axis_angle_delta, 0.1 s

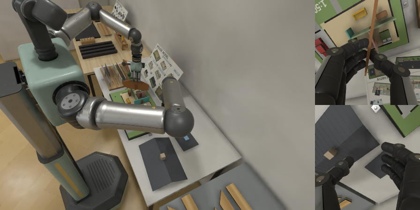R 462 -262 160, 0 0 -100, 75 66 0, 49, tips 0 -34 145, 23 32 146, 0 33 147, -23 33 147. L 512 150 186, -7 -5 -100, 60 80 -8, 0, tips 0 10 145, 23 -6 147, 0 -7 147, -23 -8 146. Base. Camera 45 -717 995, 42 54 -73, 83 -55 7

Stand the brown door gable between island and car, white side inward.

right position: 0.0 0.0 0.0; thumb: 0.0 0.0 0.0; index: 0.0 0.0 0.0; middle: 0.0 0.0 0.0; ring: 0.0 0.0 0.0
left position: -1.2 -5.9 -1.0; rotation: -0.06 0.03 1.00 10.5; gripper: 0.0; thumb: 0.0 -2.1 -1.1; index: 0.0 1.1 -0.5; middle: 0.0 1.3 -0.6; ring: 0.0 1.0 -0.4
base: 0.0 0.0 0.0
